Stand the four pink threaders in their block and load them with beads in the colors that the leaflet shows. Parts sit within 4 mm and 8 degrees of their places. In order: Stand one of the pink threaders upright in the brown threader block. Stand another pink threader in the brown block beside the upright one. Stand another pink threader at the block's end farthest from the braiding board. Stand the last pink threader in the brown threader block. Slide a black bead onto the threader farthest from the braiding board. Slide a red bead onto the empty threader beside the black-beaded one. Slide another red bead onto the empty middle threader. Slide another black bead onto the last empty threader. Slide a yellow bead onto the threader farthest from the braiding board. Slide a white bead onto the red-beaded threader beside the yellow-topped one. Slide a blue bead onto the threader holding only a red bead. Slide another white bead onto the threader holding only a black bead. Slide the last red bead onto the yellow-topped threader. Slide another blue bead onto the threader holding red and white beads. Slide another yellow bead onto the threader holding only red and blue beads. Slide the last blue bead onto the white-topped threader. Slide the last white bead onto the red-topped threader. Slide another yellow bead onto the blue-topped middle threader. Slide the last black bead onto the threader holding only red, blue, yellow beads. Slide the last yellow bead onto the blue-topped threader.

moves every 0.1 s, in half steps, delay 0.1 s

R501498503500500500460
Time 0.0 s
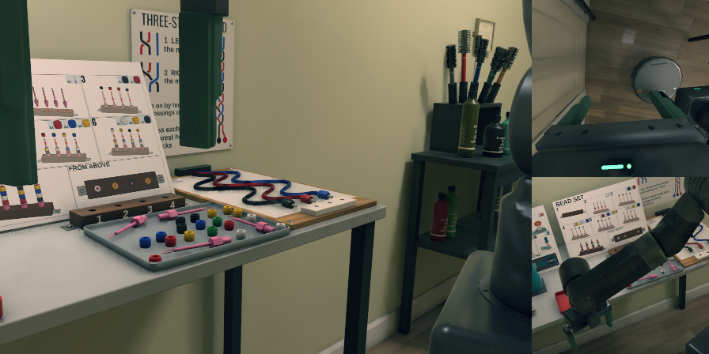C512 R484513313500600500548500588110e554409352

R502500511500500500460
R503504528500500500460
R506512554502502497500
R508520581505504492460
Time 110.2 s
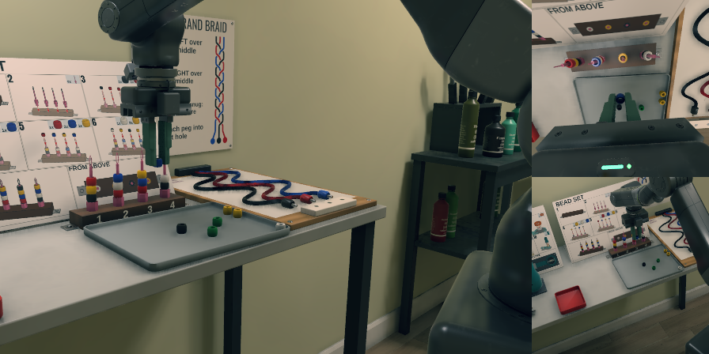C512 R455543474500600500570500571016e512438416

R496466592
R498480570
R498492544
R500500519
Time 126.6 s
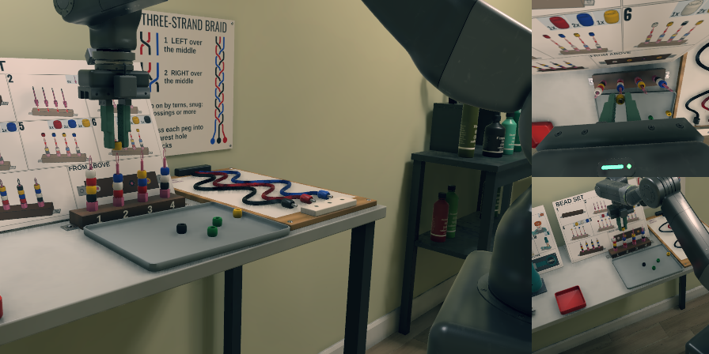C512 R436538476500600500570500571016e502449418

R498528499
R498530499
R501532498
R501528498500500500510
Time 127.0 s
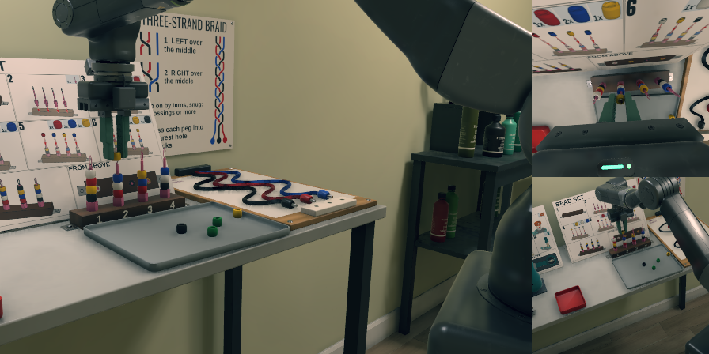C512 R435544476500600500570500571016e501452419

R501518498500500500509
R503510499
hold
hold
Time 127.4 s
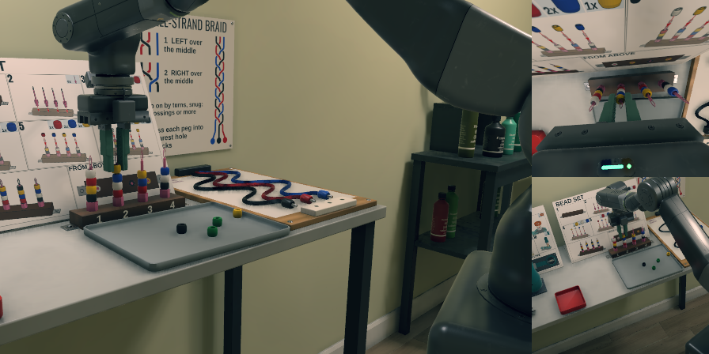C512 R435548476500600500570500571016e500453419

R501498498
hold
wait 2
R515498488
R530500474
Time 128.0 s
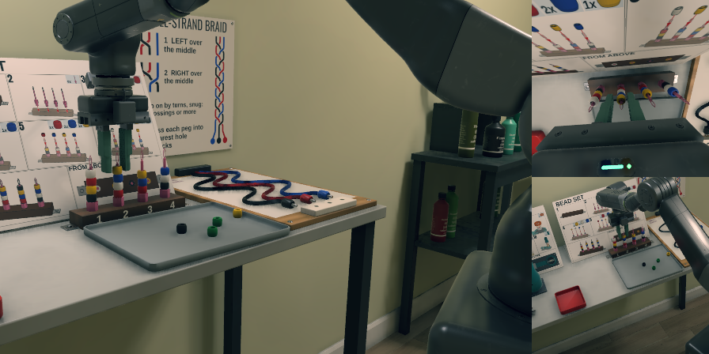C512 R436549476500600500570500571025e500454419

R553508460
R570520452
R581528447
R584532446
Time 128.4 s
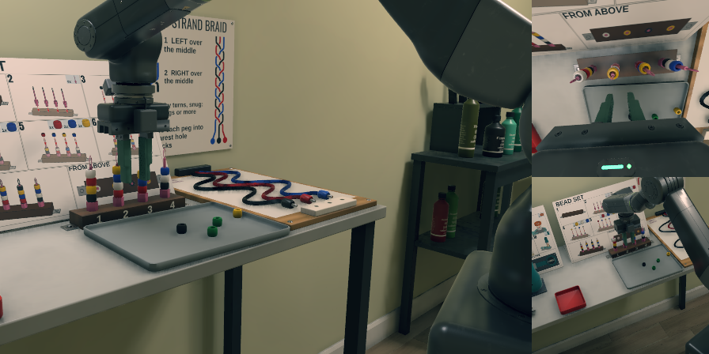C512 R448552467500600500570500571025e505444415

R581536450
R576538455
R556532467
R534524479
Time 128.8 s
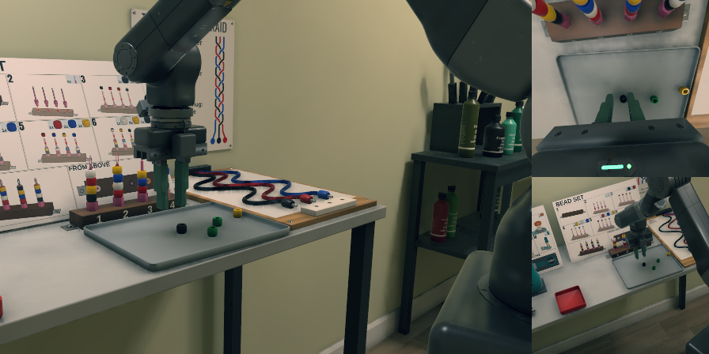C512 R465560457500600500570500571025e511436412

R516516489
R505508496
hold
hold
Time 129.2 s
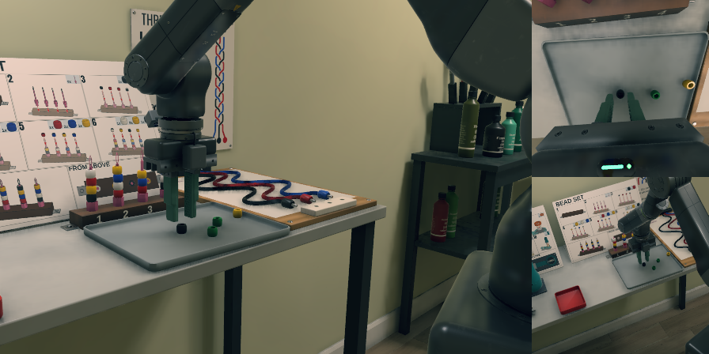C512 R468563455500600500570500571025e512435411

R503498499
hold
R501500498
R501510498
R501518498
R503520499
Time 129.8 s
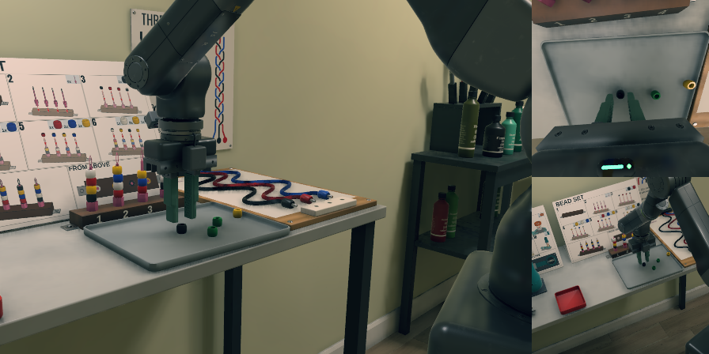C512 R468564455500600500570500571025e511436412

R503516499500498500487
R501510498
R500504500
hold
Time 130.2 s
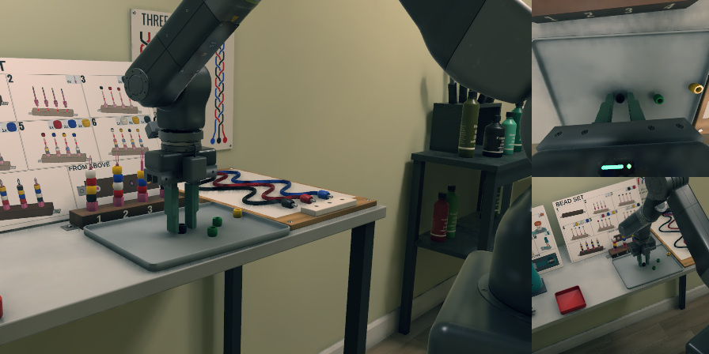C512 R468568455500600500570500572025e509438413

hold
hold
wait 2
R501482498
R499462502
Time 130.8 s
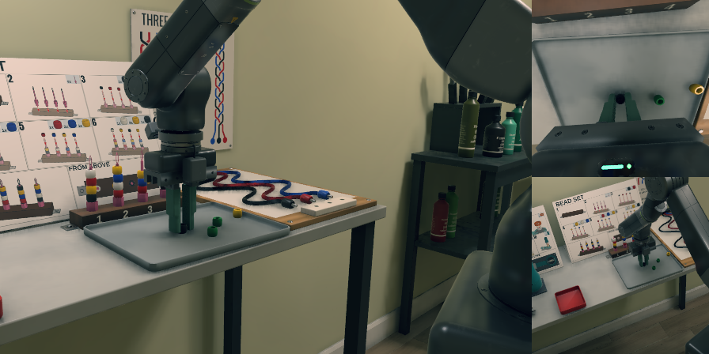C512 R468568455500600500570500572016e509438413

R491436514
R480420528
R467418545
R456426558
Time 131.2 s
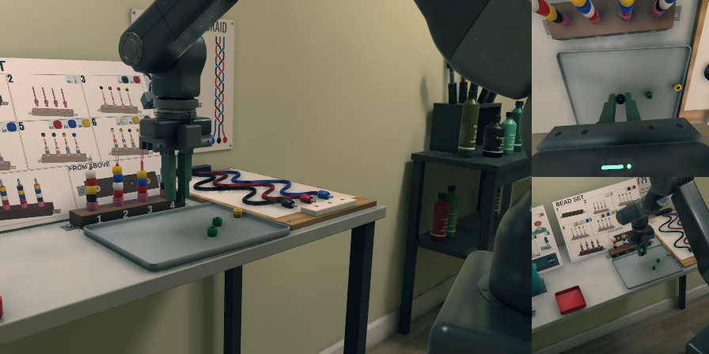C512 R464553460500600500570500572016e514434411

R448438567
R445446572
R445456572
R448466567
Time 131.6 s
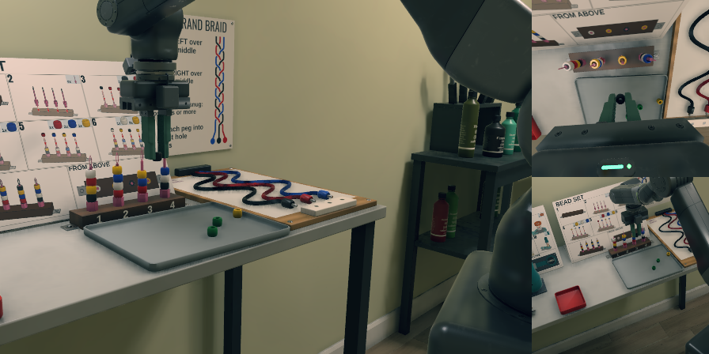C512 R453540475501600499570500572016e512438416

R462482552
R476496534
R489502514
R496502502
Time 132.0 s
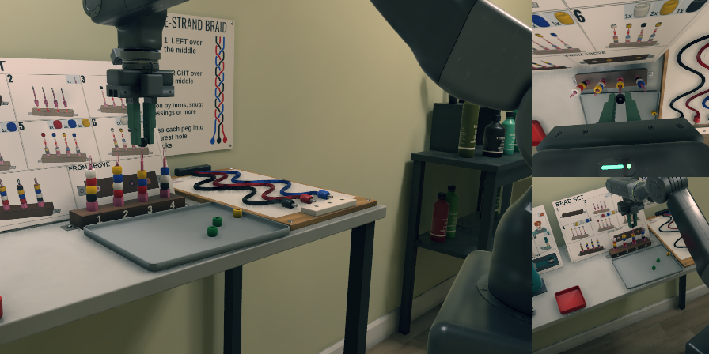C512 R445537485500600499570500572016e507447422

R501502498
hold
hold
hold
R502508497
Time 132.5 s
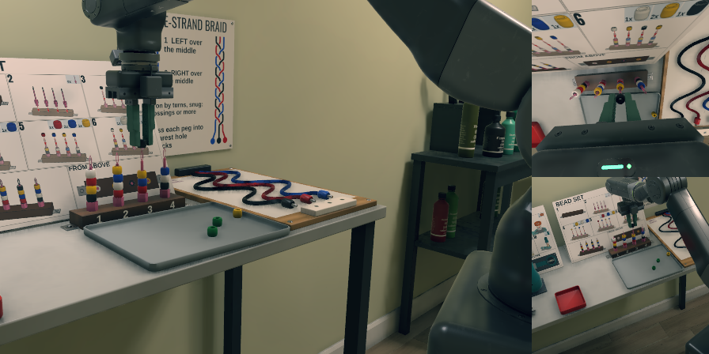C512 R445538485500600500570500572016e506448423

R502518497
R501526498
R501530498
R501530498
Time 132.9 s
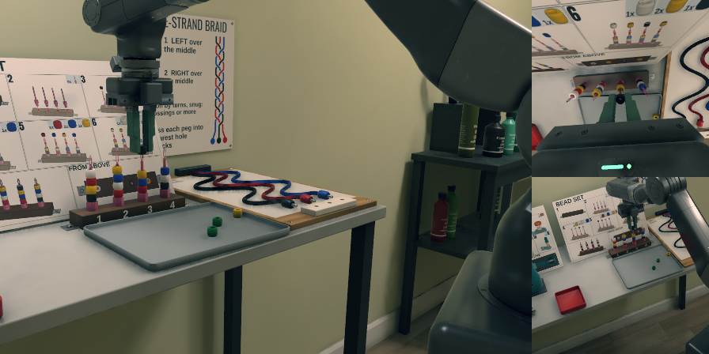C512 R445542485500600500570500572016e506449423

R501528498502500501510
R501520498502500501509
R501510498
hold
